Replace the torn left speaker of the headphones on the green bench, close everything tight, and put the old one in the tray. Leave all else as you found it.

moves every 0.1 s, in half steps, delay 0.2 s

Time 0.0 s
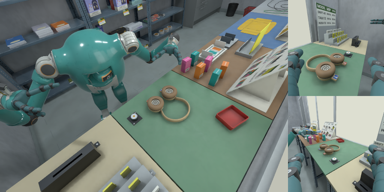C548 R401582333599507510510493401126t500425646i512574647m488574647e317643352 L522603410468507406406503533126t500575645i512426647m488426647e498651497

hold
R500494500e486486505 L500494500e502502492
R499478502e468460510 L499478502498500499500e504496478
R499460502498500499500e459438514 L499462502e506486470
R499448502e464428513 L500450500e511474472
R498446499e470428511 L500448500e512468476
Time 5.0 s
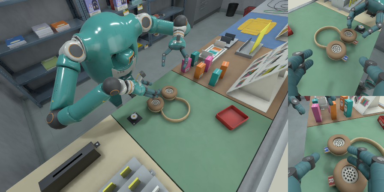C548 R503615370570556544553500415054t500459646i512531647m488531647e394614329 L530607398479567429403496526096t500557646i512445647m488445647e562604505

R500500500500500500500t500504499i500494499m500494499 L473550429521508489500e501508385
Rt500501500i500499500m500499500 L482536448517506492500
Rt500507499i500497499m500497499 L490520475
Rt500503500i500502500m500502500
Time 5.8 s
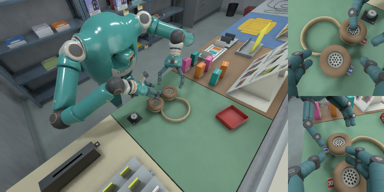C548 R505617370569558544553500415038t500471645i512526646m488526646e398614329 L524621380482582445405500532098t500558646i512443647m488443647e566605472

R499528502i500501500m500501500 L499528498
R499532502 L499534498
R498530501 L501536498t500495500i500503500m500503500
R499528502 L501530498t500488500i500511500m500511500
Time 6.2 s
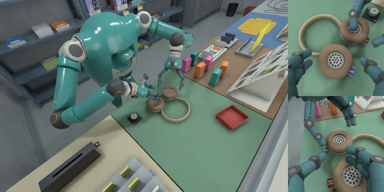C548 R504621371569557544553500415039t500471645i512528647m488528647e396616329 L524625379482582445405500532098t500558646i512443647m488443647e565607473

R500526500 L501524498i500511500m500511500
R499530502 L501514498t500492499i500510500m500510500
R498538501 L502510499t500507500i500504500m500499500
R498538501m500502502 Lt500500501i500504500m500505500
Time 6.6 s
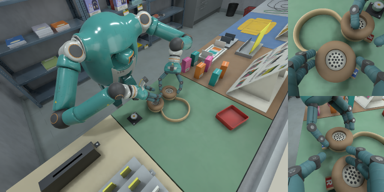C548 R504624371571556543553498415039t500471645i512528647m488527645e395618331 L524631379482581445405500532080t500549646i512453647m488451647e564610475

Lt500482499i500515499m500516499
Rm500503503 Lt500465495i500527496m500528497
Rm500504504 Lt500462492i500530494m500531495
L501500498t500460491i500534493m500535494
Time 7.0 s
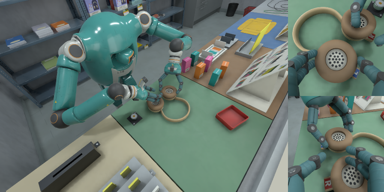C548 R505624371572555542553496415039t500471645i512528647m488526644e394619332 L524632379482581445405500532078t500549646i512455647m488453647e563610475

L501496498500500494500t500462491i500533493m500534494
Rm500505505 L500492500497500489500t500465493i500531494m500532495
Rm500506505 L501488498t500467494i500530495m500530495
L501484498t500468495i500529495m500529496
Rm500508505 L501480498t500470496i500527496m500528496
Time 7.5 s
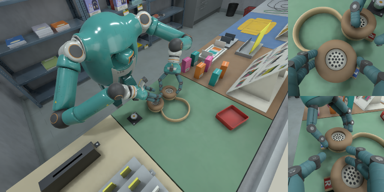C548 R505624370572555542553495415038t500471645i512528647m488525645e394619332 L524631379484582445405502532077t500549645i512455647m488454647e564610474

Rm500508504 L502484499t500472496i500524496m500525497
Rm500508504 L505482497501500502500t500473497i500523497m500523497
Rm500509504 L505480497504500509500t500475497i500522497
L503486497i500521497m500522497
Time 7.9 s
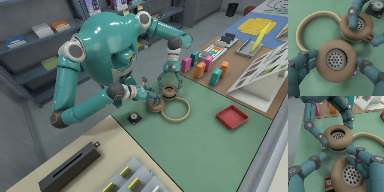C548 R504624371572555542553495415039t500471645i512528647m488526646e393619332 L523628379485582444405505532076t500549645i512457647m488455647e564609474

Rm500510504 Lt500476497
L503500497t500476498m500521498
Lt500476498i500519498m500520498
Rm500511504 Lt500477498m500519498
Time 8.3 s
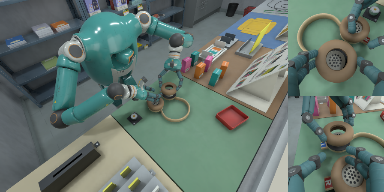C548 R504624371572555542553495415039t500471645i512528647m488526646e393619332 L524625379482582445405500532077t500549645i512457647m488455646e565607473

Rm500511503 Li500518498
Rm500512503 L503502497
L505502495
hold
Rm500512504 L503502497
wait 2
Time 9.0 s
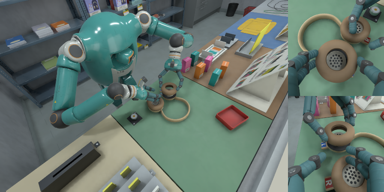C548 R504624371572555542553495415039t500471645i512528647m488527646e393619332 L524625379482582445405500532077t500550645i512457647m488455646e565607473

Rm500513504 L520496509500488500500
L540492523500476500500
L550496530502468501500
L552506530504466501500
Rm500513504 L552510530502464501500
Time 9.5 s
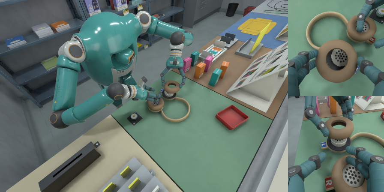C548 R504624371572555542553495415039t500471645i512528647m488527646e393619332 L529624382489582443402501520077t500550645i512457647m488455646e565606476

L554512531500464500500
Rm500514504 L552516530500466500500
L549524525498468499500
L533538517498478499500
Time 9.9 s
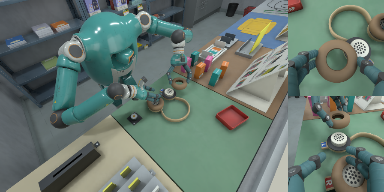C548 R504624371572555542553495415039t500471645i512528647m488527646e393619332 L540626390504582443400500494077t500550645i512457647m488455646e566605486

L517548506500490500500
L508546500e486526513
Rm500514504 L505536497t500483499i500514499m500514499
L502522499500500500500t500494500i500505500m500505500
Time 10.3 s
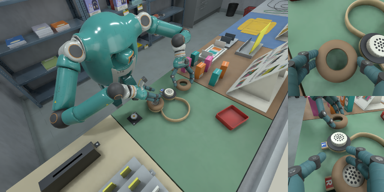C548 R504624371572555542553495415040t500471645i512528647m488528646e393619332 L546634393511582443402500480077t500550645i512457647m488455646e564607493

Rm500515505 L501512498t500501500i500499500m500499500
Lt500502500i500498500m500498500
Lt500503500i500497500m500497500
Rm500515504 Lt500504500i500496500m500496500
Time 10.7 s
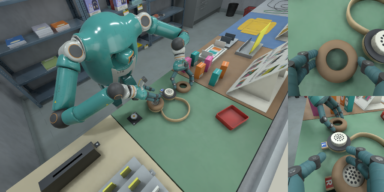C548 R504624371572555542553495415040t500471645i512528647m488528646e393619332 L546638393511581443402500481080t500552645i512455647m488453646e562610495

Lt500509500i500488500m500490500
Lt500505500
Lt500502500i500493500
Rm500516503 L503498497t500499500m500498500
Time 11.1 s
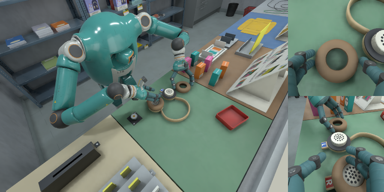C548 R504624371572555542553495415040t500471645i512528647m488528647e393619332 L546638393511582443402500481095t500559645i512447647m488446647e562610495

L503492497
L502478499
L499464496503508495500t500491500i500506500m500507500
L490454489514526485500t500487500i500511500m500512500
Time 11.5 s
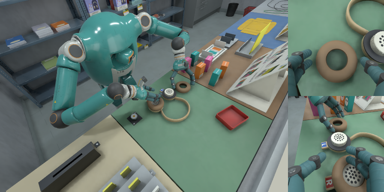C548 R504624371572555542553495415040t500471645i512528647m488528647e393619332 L546636393511582443402500481098t500558645i512443647m488443647e562610494

L482456481523548475500i500511500m500512500
L475470475529566466500t500494500i500511500m500512500
L470486474534578463500t500497500i500511500m500510500
L468496471533582467500t500496500i500505500m500505500
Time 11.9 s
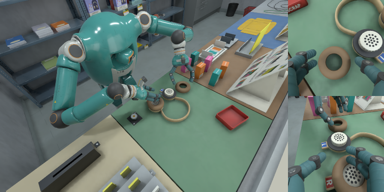C548 R504624371572555542553495415040t500471645i512528647m488528647e393619332 L543627391510586450401515507076t500546645i512454647m488454647e567602486

L466500471532586471500t500494500i500505500m500504500e497474415
Rm500515503 L466504471534586474500t500500501i500504500m500504500
L468504473533588477500t500489499i500513498m500512498
L468504471531590483500t500499500i500501500m500501500
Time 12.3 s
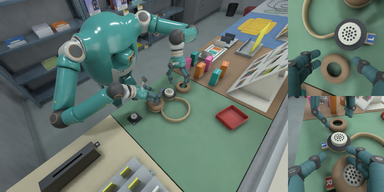C548 R504624371572555542553495415040t500471645i512528647m488528647e393619332 L535626386506595469430527567063t500542645i512462647m488462647e569594468

L468504471530590489500t500498499e485460430
L470504474526586494500t500501500m500495501e485452438
L473502476523578498500e485450447
L480504480516562500500e482468456
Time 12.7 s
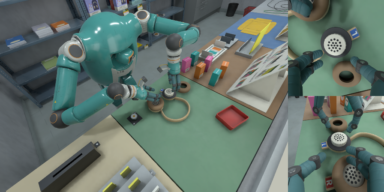C548 R504624371572555542553495415040t500471645i512528647m488529646e393619332 L528626381503599489490512599057t500538645i512465647m488465646e566587451

L489504487510540501500
L496504493506518502500
L501502496
L503502497500500500500
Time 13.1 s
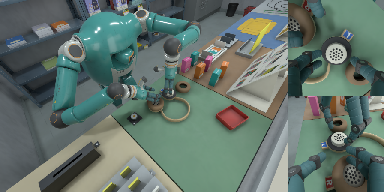C548 R504624371572555542553495416040t500471645i512528647m488529646e393619332 L524626378500600500529500596057t500538645i512464647m488464647e563580441

Rm500514504
L502508499
L504522499
L504532499
L504530499
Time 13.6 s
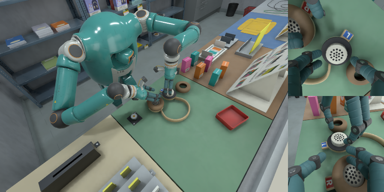C548 R504624371572555542553495415040t500471645i512528647m488529646e393619332 L523627378500600500530500596057t500538645i512464647m488464647e562580441

L502524499t500493500i500507500m500507500
Rm500514504 L503516497t500498500i500502500m500502500
L503508497t500487498i500511498m500510498
Rm500513504 Lt500495500i500506500m500505500
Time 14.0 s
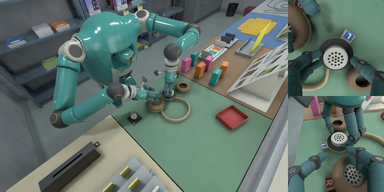C548 R504624371572555542553495415040t500471645i512528647m488529646e393619332 L524632378500600500530500596055t500537645i512465647m488465647e562583442

Lt500501500i500505500m500505500
Lt500489498i500508499m500508499
L502504499t500474492i500519495m500518495
L502504499500484500500t500462484i500528490m500527491
Rm500513503 L503502497500442500500m500527491
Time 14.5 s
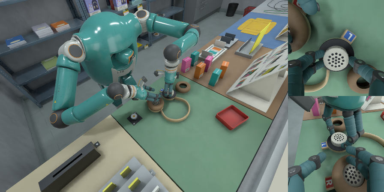C548 R504624371572555542553495415040t500471645i512528647m488528647e393619332 L524633378500600500530500596046t500533645i512470647m488470647e562583442

L503502497501406502500i500529490m500528491
L503502497501392502500t500466486i500528491m500527491
L503502497501388502500
L503502497500388500500i500527491
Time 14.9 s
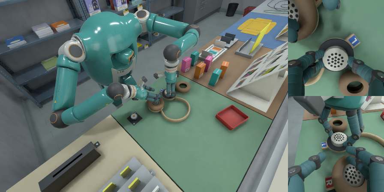C548 R504624371572555542553495415040t500471645i512528647m488529647e393619332 L524633378500600500492500600042t500530645i512471647m488471646e562584442

L503502497500390500500t500467487m500526492
L503502497501390502500
L505502497501390502500e502496501
L505502497501388502500e504484501
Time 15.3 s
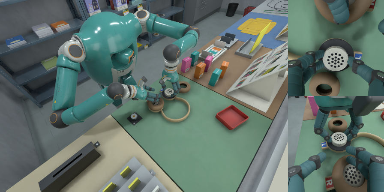C548 R504624371572555542553495415040t500471645i512528647m488529646e393619332 L523633378501600499428501570042t500530645i512471647m488471646e562586442

L505502497501388502500
L505502497501390502500
Rm500512504 L504502499499390502500
L504502499499390502500
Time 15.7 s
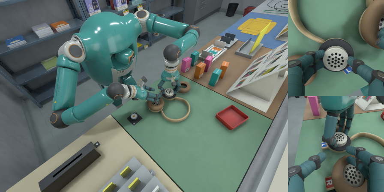C548 R504624371572555542553495416040t500471645i512528647m488529646e393619332 L524633378500600500401500485042t500530645i512471646m488471646e562585441

L504502499501388502500
L502502499501390502500e502496501
Rm500512503 L502502499499390502500t500467487i500525492m500525492e505484503
L502502499499390502500
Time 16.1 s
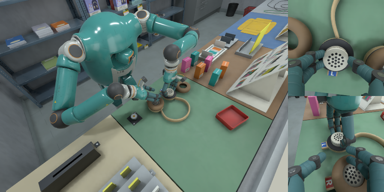C548 R504624371572555542553495415040t500471645i512528647m488528647e393619332 L524633378500600500443500418042t500531645i512471646m488471646e561587441

L502502499499390502500
L502502499499388502500
L502502499499388502500
L502502499499390502500
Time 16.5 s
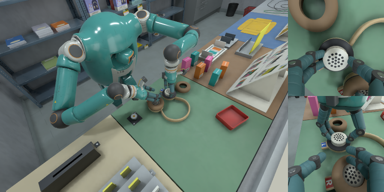C548 R504624371572555542553495415040t500471645i512528647m488528646e393619332 L524633378500600500521500402042t500531645i512471646m488471646e562586441

L502502499499392502500e504488501
L502502499500392500500
L502502499500390500500e502492501
L502502499499388502500
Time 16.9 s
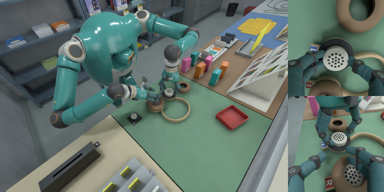C548 R504624371572555542553495415040t500471645i512528647m488528646e393619332 L524633378500600500586500449042t500531645i512471646m488471646e562586442

L502502499501390502500t500480494i500516496m500515496
L501502498502390501500t500497500i500503500m500503500
Rm500511504 L501502498502408501500t500501500i500499500m500499500
L502502499500448500500t500502500i500498500m500498500
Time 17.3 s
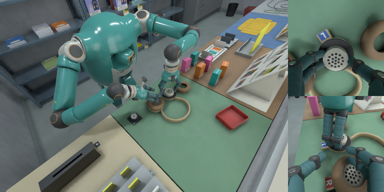C548 R504624371572555542553495415040t500471645i512528647m488529646e393619332 L524633378500600500596500528043t500531645i512471646m488471646e562586442

L503504497t500503500i500497500m500497500
Lt500505500i500494500m500495500
Lm500495500
Rm500511503 L502502499t500502500
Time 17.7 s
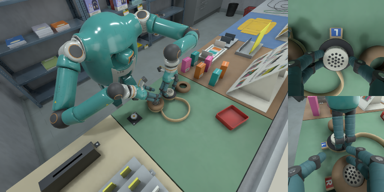C548 R504624371572555542553495415040t500471645i512528647m488528647e393619332 L524633378501600500576500566049t500534645i512468647m488468647e562587441

L502502499500502500500
L502502499500536500500
L503502497500580500500
L503502497500604500500
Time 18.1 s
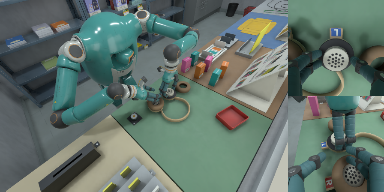C548 R504624371572555542553495415040t500471645i512528647m488528647e393619332 L524633378501600500576500565057t500537645i512464647m488464647e562587441

L503502497500608500500
L503502497500608500500
L503502497501610498500
L502502499501610498500
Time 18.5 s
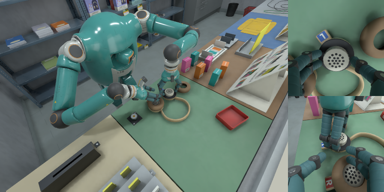C548 R504624371572555542553495415040t500471645i512528647m488528647e393619332 L524633378500600500600500503057t500537645i512464647m488464647e562586442

L502502499500610500500
L503502497500610500500
L503502497500610500500
L502502499500610500500
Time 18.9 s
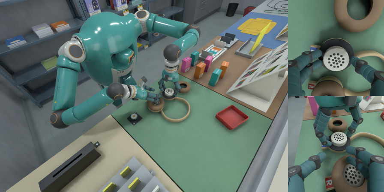C548 R504624371572555542553495415040t500471645i512528647m488528646e393619332 L524633378500600500571500429057t500537645i512464647m488464647e562584442

L502502499500610500500
L503502497498608499500
L503504497498610499500
L502504499501610498500
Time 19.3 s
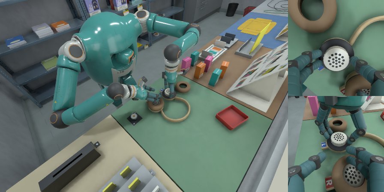C548 R504624371572555542553495415040t500471645i512528647m488528646e393619332 L524633378500600500497500400057t500537645i512464647m488464647e563582442

L502502499501608498500
L503502497500608500500
L503502497500610500500
Rm500510503 L502502499500610500500
